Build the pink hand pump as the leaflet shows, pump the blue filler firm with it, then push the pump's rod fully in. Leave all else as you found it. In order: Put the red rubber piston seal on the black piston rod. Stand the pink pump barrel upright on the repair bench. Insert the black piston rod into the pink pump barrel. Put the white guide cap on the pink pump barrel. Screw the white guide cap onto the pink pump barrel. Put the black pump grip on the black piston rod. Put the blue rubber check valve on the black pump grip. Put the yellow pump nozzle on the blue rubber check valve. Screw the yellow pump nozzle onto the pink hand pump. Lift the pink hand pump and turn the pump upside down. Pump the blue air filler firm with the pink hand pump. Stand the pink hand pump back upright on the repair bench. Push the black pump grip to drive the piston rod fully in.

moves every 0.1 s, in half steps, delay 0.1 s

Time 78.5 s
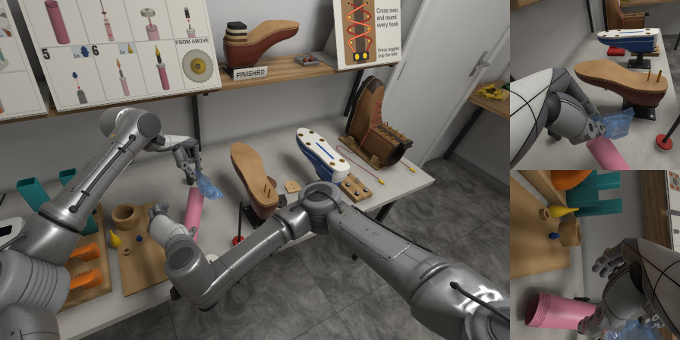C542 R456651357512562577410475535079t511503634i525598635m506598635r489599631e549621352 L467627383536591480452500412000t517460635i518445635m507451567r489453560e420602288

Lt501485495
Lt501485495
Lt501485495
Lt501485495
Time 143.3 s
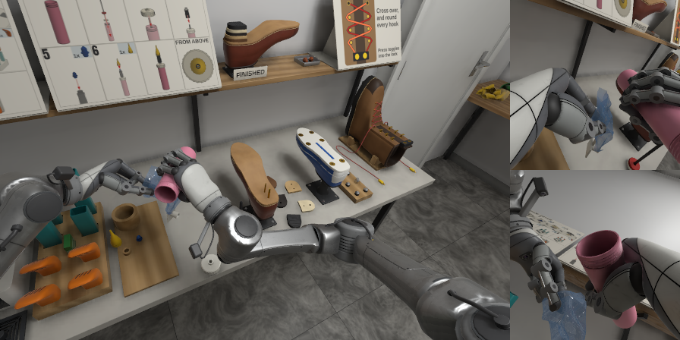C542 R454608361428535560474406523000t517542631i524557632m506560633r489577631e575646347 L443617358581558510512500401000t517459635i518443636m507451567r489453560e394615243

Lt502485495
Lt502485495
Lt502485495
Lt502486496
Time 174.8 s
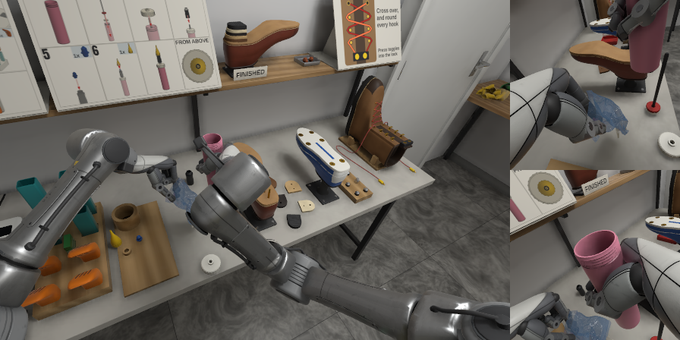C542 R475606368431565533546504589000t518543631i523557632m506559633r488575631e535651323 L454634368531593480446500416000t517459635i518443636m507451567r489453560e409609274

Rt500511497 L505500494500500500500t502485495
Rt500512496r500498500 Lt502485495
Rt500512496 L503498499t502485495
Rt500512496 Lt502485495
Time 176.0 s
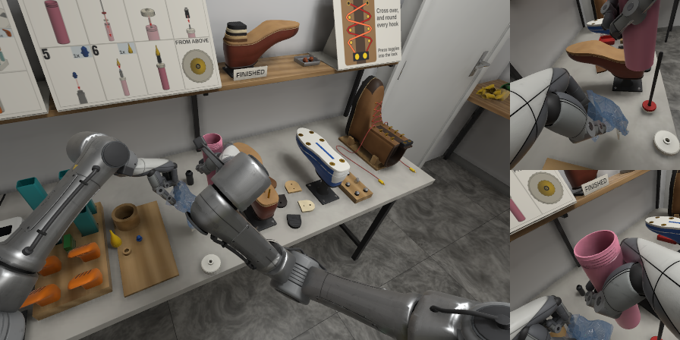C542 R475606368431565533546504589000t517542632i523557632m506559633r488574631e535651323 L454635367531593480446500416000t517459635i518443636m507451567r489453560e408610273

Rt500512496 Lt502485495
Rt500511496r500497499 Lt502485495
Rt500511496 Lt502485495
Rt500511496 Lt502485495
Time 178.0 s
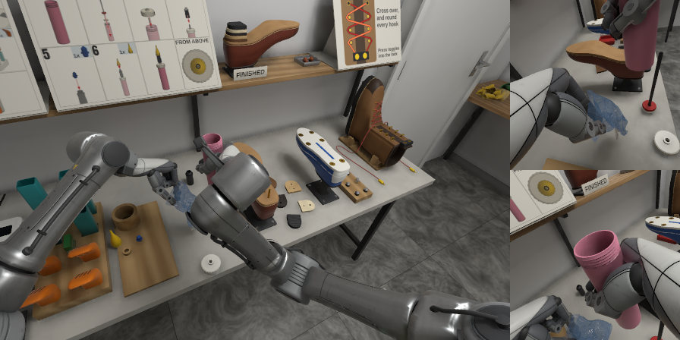C542 R475606368431565533546504589000t517542632i523557632m506559633r488574631e535651323 L454635367531593480446500416000t517459635i518443636m507451567r489453560e408610273

Rt499512496 Lt502485495
Rt499512496r500497499 Lt502485495
Rt499511496 Lt502485495
Rt499511496 Lt502485495
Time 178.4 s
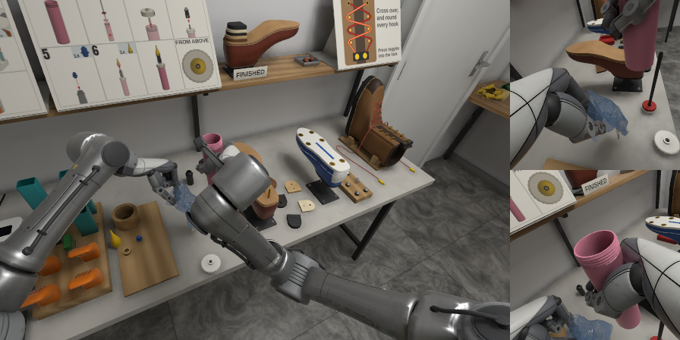C542 R475606368431565533546504589000t517542632i523557632m506559633r488574632e535651323 L454635367531593480446500416000t517459635i518443636m507451567r489453560e408610273

Rt499511496 Lt502485495
Rt499511496 Lt502485495
Rt499511497 Lt502485495
Rt499511497 Lt502485495
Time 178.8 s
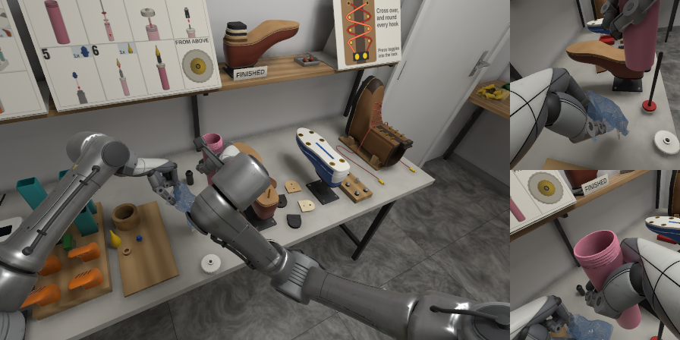C542 R475606368431565533546504589000t518543631i523557632m506559633r488573631e535651323 L454635367531593480446500416000t517459635i518443636m507451567r489453560e408610273

Rt499511497 Lt502485495
Rt499512496i500495499 Lt502485495
Rt499512496 Lt502485495
Rt499512496 Lt502485495
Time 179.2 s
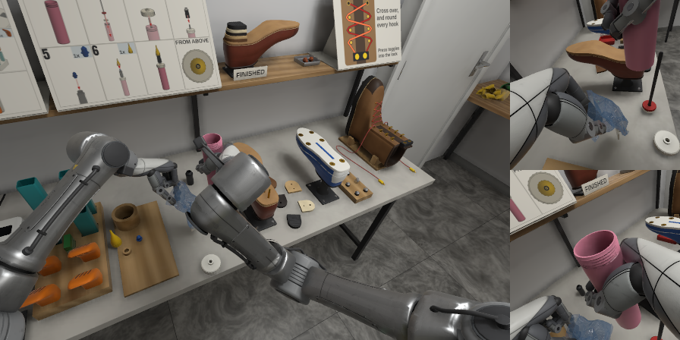C542 R475606368431565533546504589000t517542632i523557632m506559633r488573631e535651323 L454635367531593480446500416000t517459635i518443636m507451567r489453560e408610273

Rt499511496r500498500 Lt502485495
Rt499511496i499493497 Lt502485495
Rt499511496 Lt502485495
Rt499511497r500497499 Lt502485495
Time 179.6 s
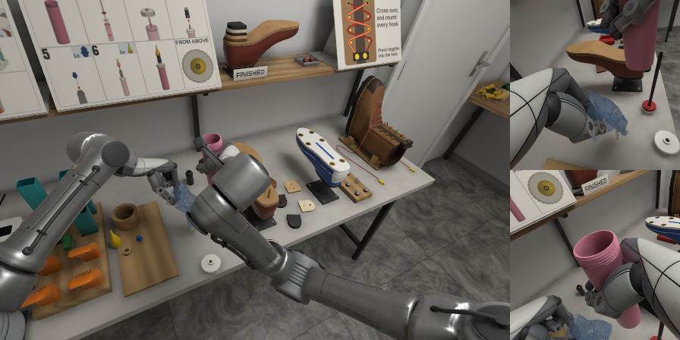C542 R475606368431565533546504589000t518543631i524557633m506559633r488574632e535651323 L454635367531593480446500416000t517459635i518443636m507451567r489453560e408610273

Rt499510497 Lt502485495
Rt499511497i499495499 Lt502485495
Rt499512496 Lt502485495
Rt499512496 Lt502485495
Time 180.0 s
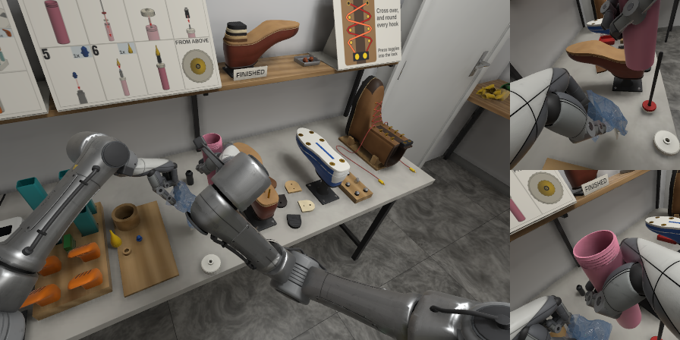C542 R475606368431565533546504589000t517542632i524557632m506559633r488573631e535651323 L454635367531593480446500416000t517459635i518443636m507451567r489453560e408610273

Rt499511496 Lt502485495
Rt499511496i499493497 Lt502485495
Rt499511496 Lt502485495
Rt499511497 Lt502485495
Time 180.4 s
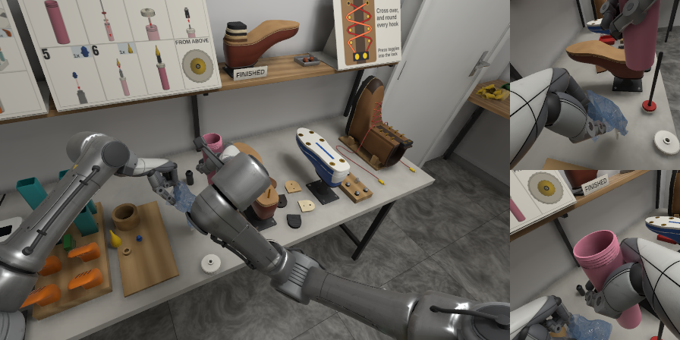C542 R475606368431565533546504589000t518543631i524558633m506559633r488573631e535651323 L454635367531593480446500416000t517459635i518443636m507451567r489453560e408610273

Rt499511497 Lt502485495
Rt499511497 Lt502485495
Rt499512496i500495499 Lt502485495
Rt499512496 Lt502485495
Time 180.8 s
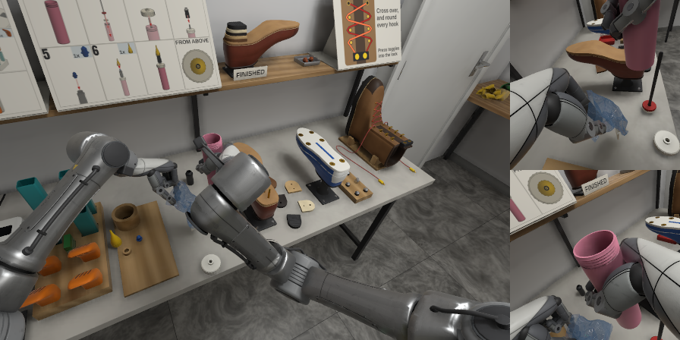C542 R475606368431565533546504589000t517542632i523557632m506559633r488573631e535651323 L454635367531593480446500416000t517459635i518443636m507451567r489453560e408610273

Rt499512496 Lt502485495
Rt499511496 Lt502485495
Rt499511496i499493497r500498500 Lt502485495
Rt499511496 Lt502485495
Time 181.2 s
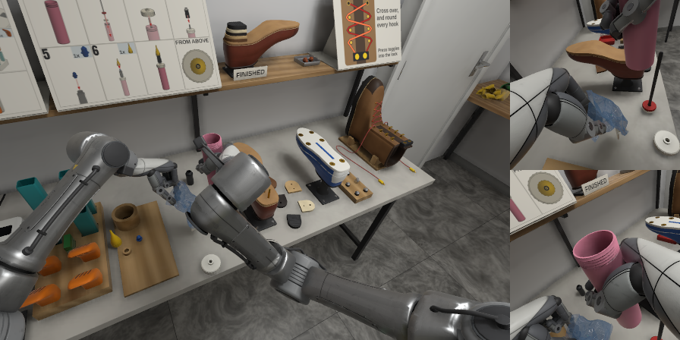C542 R475606368431565533546504589000t517543631i524558633m506559633r488573631e535651323 L454635367531593480446500416000t517459635i518443636m507451567r489453560e408610273

Rt499510497 Lt502485495
Rt499510497i499495498r500497499 Lt502485495
Rt499510497i499495499 Lt502485495
Rt499511497 Lt502485495
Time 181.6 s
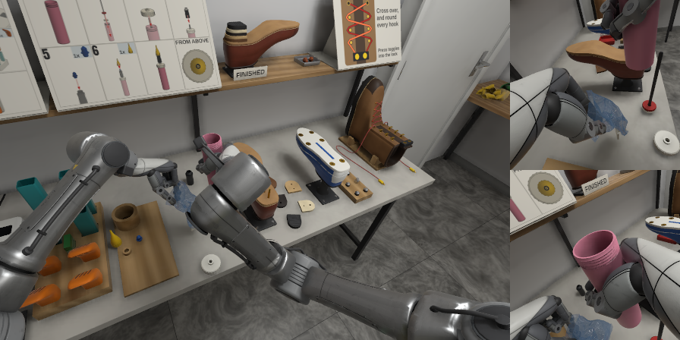C542 R475606368431565533546504589000t517543631i524556632m506559633r488574632e535651323 L454635367531593480446500416000t517459635i518443636m507451567r489453560e408610273

Rt499511496 Lt502485495
Rt499511496 Lt502485495
Rt499511496i499493497 Lt502485495
Rt499510497 Lt502485495
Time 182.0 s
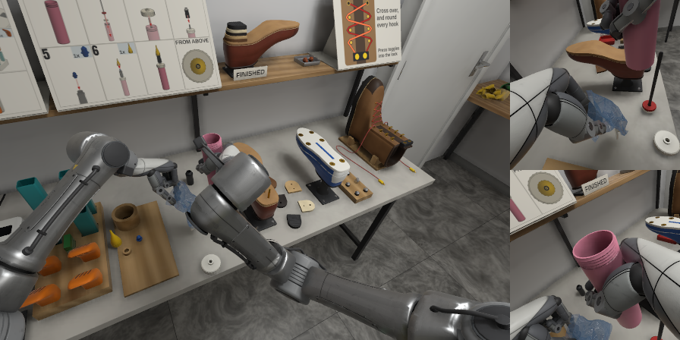C542 R475606368431565533546504589000t518543631i524558633m506559633r488573631e535651323 L454635367531593480446500416000t517459635i518443636m507451567r489453560e408610273

Rt499510497 Lt502485495
Rt499511497i499495498 Lt502485495
Rt499511497 Lt502485495
Rt499511497 Lt502485495
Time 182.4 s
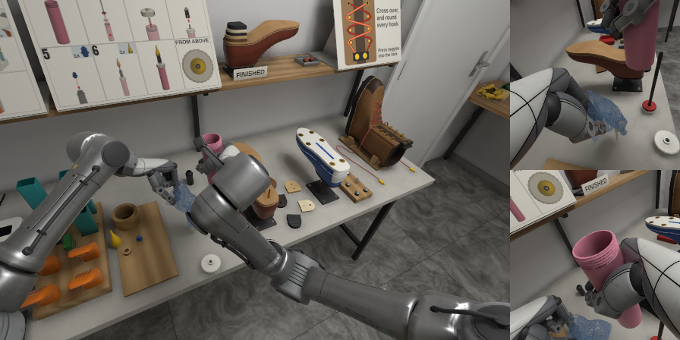C542 R475606368431565533546504589000t517542631i524556632m506559633r488573631e535651323 L454635367531593480446500416000t517459635i518443636m507451567r489453560e408610273

Rt499511496 Lt502485495
Rt499511496 Lt502485495
Rt499511496 Lt502485495
Rt499511497 Lt502485495
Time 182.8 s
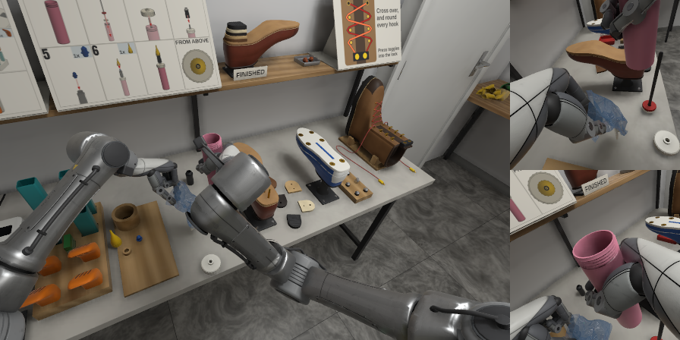C542 R475606368431565533546504589000t518543631i524557632m506559633r488573631e535651323 L454635367531593480446500416000t517459635i518443636m507451567r489453560e408610273

Rt499510497 L504498497t502485495
Rt499511497 L506500496t502485495
Rt499511496 L511500492t502485495
Rt499511496 L517502488t502485495
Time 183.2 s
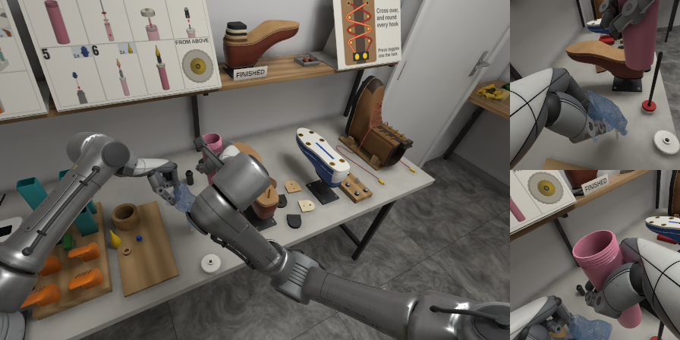C542 R475606368431565533546504589000t517542632i524556632m506559633r488573631e535651323 L454635367531593480446500416000t517459635i518443636m507451567r489453560e408610273

Rt499511496 L523504484t502485495
Rt499511497 L526506481t502485495
Rt499510497 L525506481t502485495
Rt499511497 L522508482498500499500t502485495
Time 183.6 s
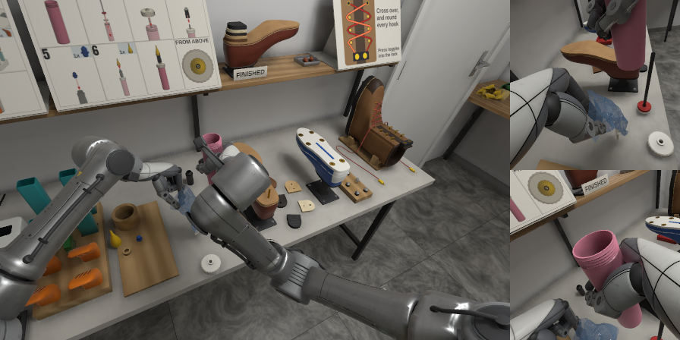C542 R475606368431565533546504589000t517543632i524557632m506559633r488573631e535651323 L459636363531593480446500416000t517459635i518443636m507451567r489453560e407612270

Rt499511496 L518510486t502485495
Rt499511496 L512512493t502485495
Rt499511496 L504514500t502485495
Rt499511497 L497514505t502485495
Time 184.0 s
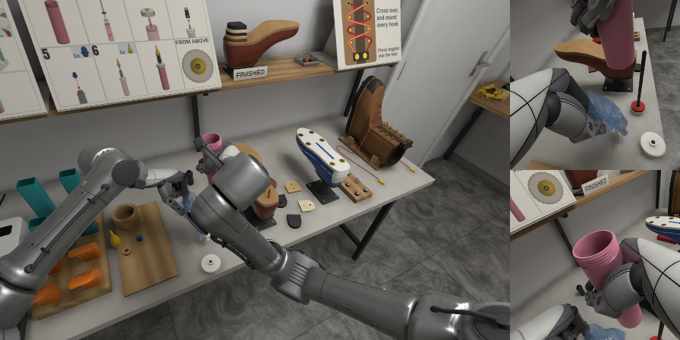C542 R475606368431565533546504589000t518543631i524557632m506559633r488573631e535651323 L461638361531593479446500416000t517459635i518443636m507451567r489453560e407614270

Rt499511497 L490510511t502485495
Rt499511497 L487508514t502485495
Rt499512496 L485506517t502485495
Rt500512496 L484506519t502485495
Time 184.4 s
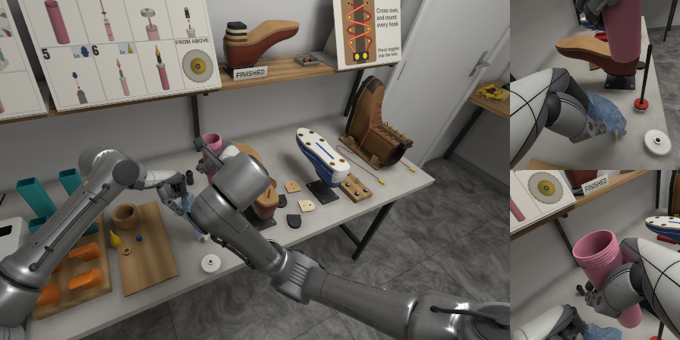C542 R475606368431565533546504589000t517542632i524557632m506559633r488573631e535651323 L459641363532593479446500416000t517459635i518443636m507451567r489453560e407615271

Rt500512496 L482504520t502485495
Rt499511496 L482504520t502485495
Rt499511496 L482504520t502485495
Rt499511496 L484506519t502485495
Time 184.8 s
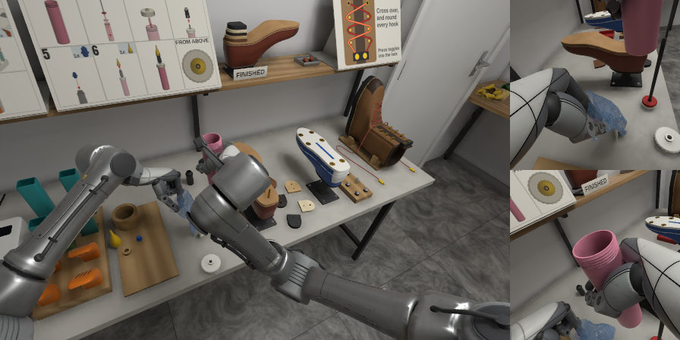C542 R475606368431565533546504589000t518543632i524557632m506559633r488573631e535651323 L455643368532592479446500416000t517459635i518443636m507451567r489453560e409614273

Rt499511496 L484506519t502485495
Rt499511497 L483506518t502485495
Rt499510497 L483506517t502485495
Rt499511497 L485508517t502485495
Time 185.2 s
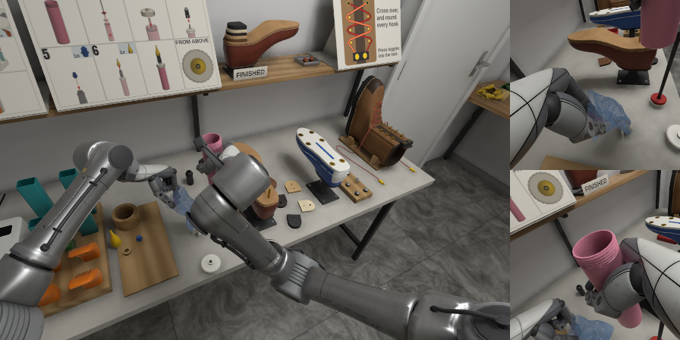C542 R475606368431565533546504589000t518543631i524557632m506559633r488573631e535651323 L451644372532592479446500416000t517459635i518443636m507451567r489453560e412613277

Rt500511496 L486510516500498500500t502485495
Rt500512496 L489512515500496500500t502485495
Rt500511496 L490512513t502485495
Rt500511496 L489512515500496500500t502485495
